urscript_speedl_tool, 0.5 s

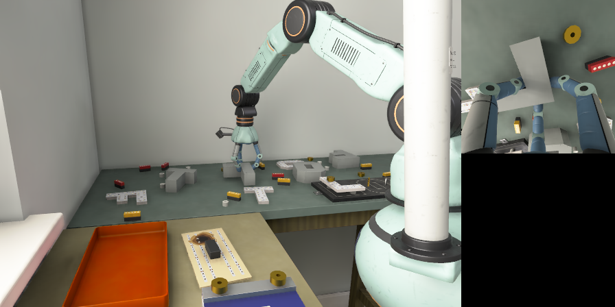R 49 340 1118, 0 100 0, 64 0 77, 40, tips 0 -28 146, 24 14 146, -24 14 146. Base. Camera 381, 0 25 97, 100 0 0

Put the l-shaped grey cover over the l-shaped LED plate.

speedl(in_tool([-0.058, 0.007, -0.103, 0.00, 0.01, -0.55]), a=5)
rq_move(210)
set_thumb([0.000, 0.000, 0.000])
set_index([0.000, 0.000, 0.000])
set_middle([0.000, 0.000, 0.000])
set_base([0.000, 0.000, 0.000])
